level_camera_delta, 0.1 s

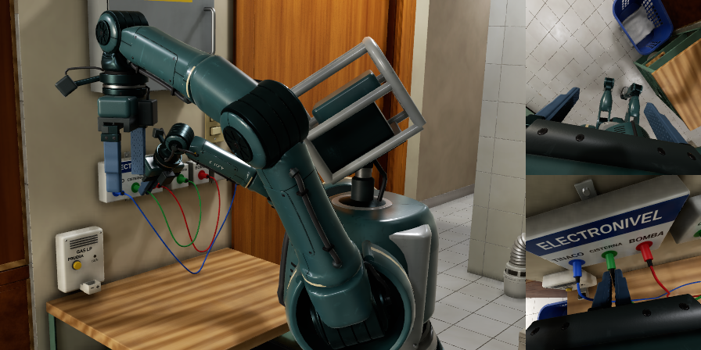R -302 428 1743, -49 74 46, 70 2 72, 7. L -200 222 997, 0 100 0, 10 0 99, 110. Base. Camera 690, 0 21 98, 100 -2 0

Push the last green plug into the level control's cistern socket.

R499500500500500500499 B500500500
